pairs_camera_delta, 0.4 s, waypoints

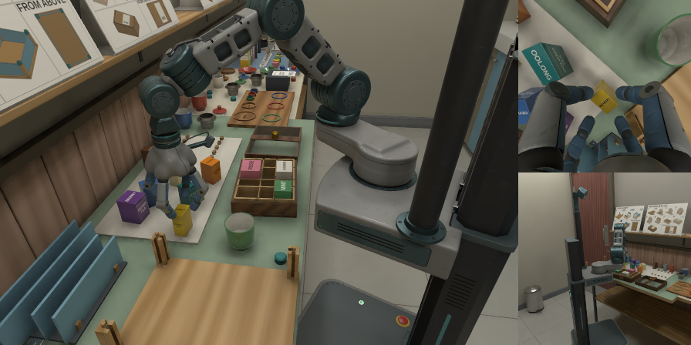R -191 71 834, 2 84 54, -22 53 -82, 56, tips 0 -37 157, 37 0 157, 0 37 157, -38 0 158. Base. Camera 600, -2 -84 -54

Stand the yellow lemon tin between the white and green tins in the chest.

position x=+1 y=+19 z=+13 rotation rx=+0.0 ry=+0.1 rz=+0.0 grip=-12 thumb thumb_x=+0 thumb_y=+9 thumb_z=+0 index index_x=-9 index_y=+0 index_z=+0 middle middle_x=+0 middle_y=-8 middle_z=+0 ring ring_x=+10 ring_y=+0 ring_z=-1 | base forward=+0 left=+0 turn_left=+0.0
